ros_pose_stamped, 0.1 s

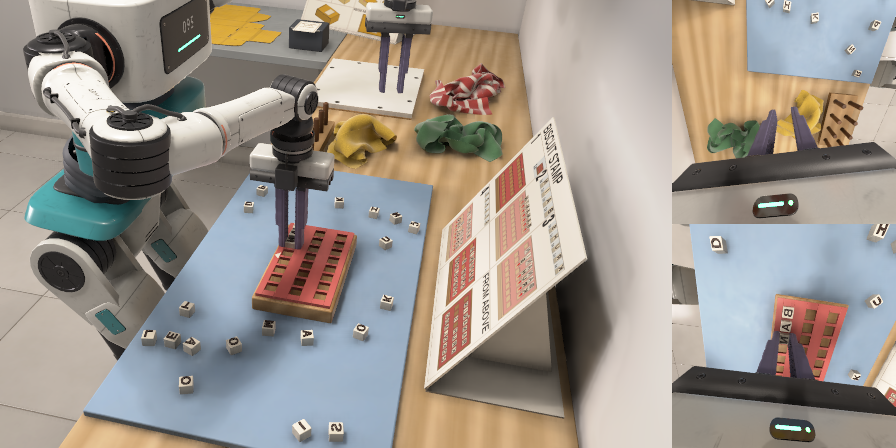R 390 -185 57, 1 0 -100, 100 -2 1, 17. L 501 226 201, 0 0 -100, -97 -23 0, 27. Base. Camera 601 -1035 664, -13 83 -55, 98 19 5
right_pose: {position: {x: 0.3896, y: -0.1853, z: 0.0567}, orientation: {x: 0.714, y: 0.700, z: 0.001, w: 0.003}}
right_gripper: {position: 0.0170}
left_pose: {position: {x: 0.5011, y: 0.2262, z: 0.2009}, orientation: {x: 0.783, y: -0.622, z: 0.001, w: 0.000}}
left_gripper: {position: 0.0271}
base: {forward: 0.0000, left: 0.0000, turn_left: 0.000}

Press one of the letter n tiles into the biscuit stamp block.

right_pose: {position: {x: 0.3897, y: -0.1853, z: 0.0567}, orientation: {x: 0.714, y: 0.700, z: -0.002, w: 0.001}}
right_gripper: {position: 0.0271}
left_pose: {position: {x: 0.5015, y: 0.2261, z: 0.2017}, orientation: {x: 0.783, y: -0.622, z: 0.001, w: 0.000}}
base: {forward: 0.0001, left: 0.0000, turn_left: 0.000}
